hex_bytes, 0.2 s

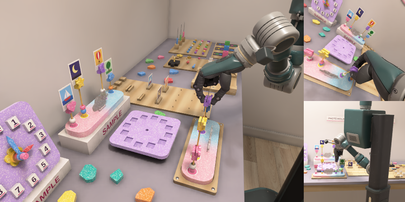R 161 294 493, -6 100 0, -92 -5 38, 11, tips 13 34 123, 16 61 125, 1 60 124, -10 43 56, -22 42 51. Base. Camera 1255, 0 52 86, 100 -1 0

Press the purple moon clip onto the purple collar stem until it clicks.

80680E7B9800800800FFF7FD80A7F2800800800800800800800800800800800800800800800
